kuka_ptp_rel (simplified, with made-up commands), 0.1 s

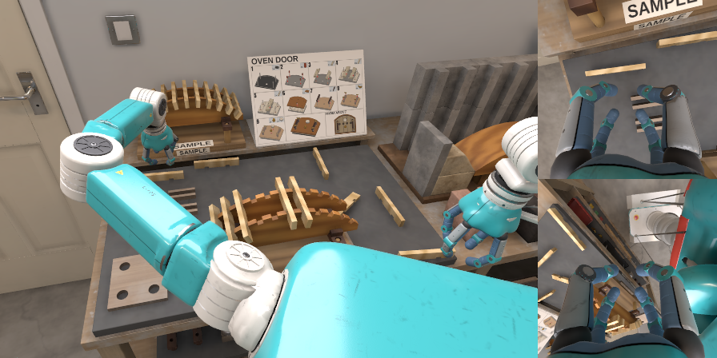R joints 115 48 -67 126 121 -82 -25, 261 -60 1076, 0 11 -99, -64 76 8, 37, tips 0 -25 123, 25 0 123, 0 25 123, -25 0 123. L joints 73 93 -81 70 -81 64 -32, 495 671 941, 29 16 -94, 87 -46 18, 40, tips 0 27 123, 27 0 123, 0 -27 123, -27 0 123. Torso joints 389. Base. Camera -212 160 1551, 74 20 -64, 28 -96 3

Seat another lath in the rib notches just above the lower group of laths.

R: PTP_REL {A1 0.01, A2 0.04, A3 0.02, A4 0.06, A5 0.01, A6 0.01, A7 0.03}
L: PTP_REL {A1 -1.50, A2 -1.78, A3 0.19, A4 -4.25, A5 1.60, A6 -1.51, A7 -1.50}
